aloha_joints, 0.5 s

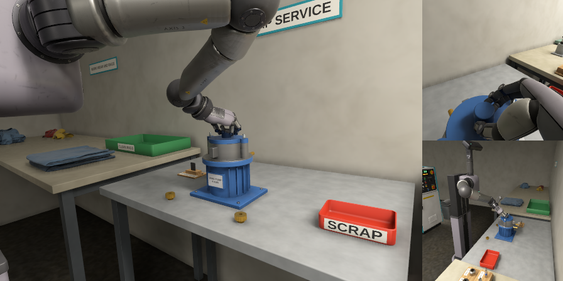R joints 99 58 53 134 15 79 -9, 484 -146 201, 60 37 -71, 52 -85 0, 24, tips 13 21 104, 20 57 105, 5 57 105, -8 34 52. Torso joints 823. Base. Camera -114 -596 292, 75 64 -15, 64 -76 -5
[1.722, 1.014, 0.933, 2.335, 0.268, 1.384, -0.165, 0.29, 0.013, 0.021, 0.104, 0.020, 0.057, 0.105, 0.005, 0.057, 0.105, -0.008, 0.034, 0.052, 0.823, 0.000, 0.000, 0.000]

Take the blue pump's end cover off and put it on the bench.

[1.811, 1.032, 0.975, 2.392, 0.380, 1.418, -0.220, 0.11, 0.014, 0.036, 0.101, 0.019, 0.050, 0.103, 0.005, 0.050, 0.103, -0.008, 0.034, 0.049, 0.823, 0.000, 0.000, 0.000]
